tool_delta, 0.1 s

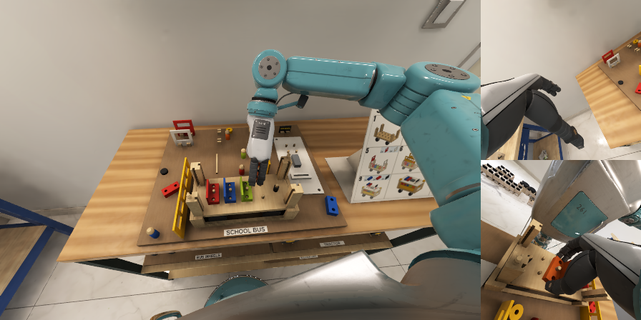R 46 333 244, -2 100 -1, -23 -1 -97, 51, tips 15 12 124, 24 78 125, 7 78 125. L -444 91 132, 0 100 0, 28 0 -96, 96, tips 15 12 123, 21 -106 124, 4 -106 125. Base. Head -16 50. Camera 483, 0 77 64, 100 0 0

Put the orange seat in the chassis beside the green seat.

R514515511500501474485t501517498i499491499m500491498 L500500500 B500500500 E501500
